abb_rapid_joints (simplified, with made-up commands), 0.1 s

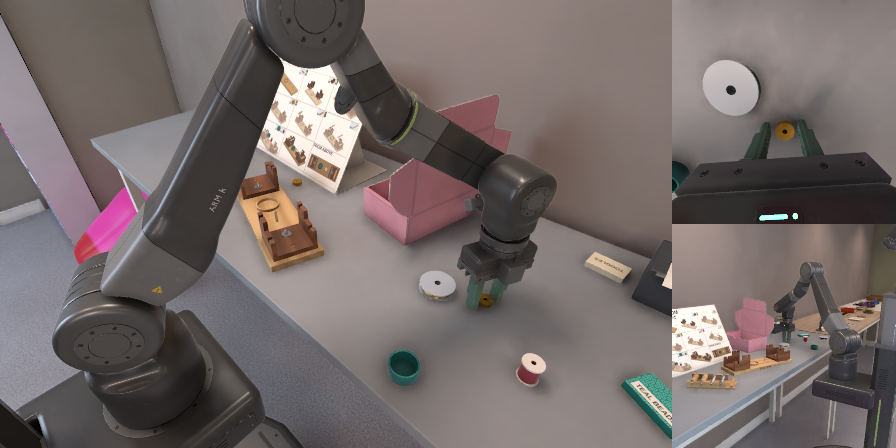R joints 25 47 75 0 57 -90, 539 -296 15, 0 0 -100, 90 -43 0, 38. Torso joints 387. Base. Camera 54 -440 514, 55 59 -59, 72 -70 -3
MoveAbsJ [25.1,47.3,75.4,0.0,57.2,-89.7], v10, fine, tool0;
g_MoveTo 38.1;
Set_torso [387.2];
Set_base [0.0,0.0,0.0];

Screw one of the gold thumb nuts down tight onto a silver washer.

MoveAbsJ [25.0,47.3,75.4,0.1,57.3,-89.7], v20, fine, tool0;
g_MoveTo 16.1;
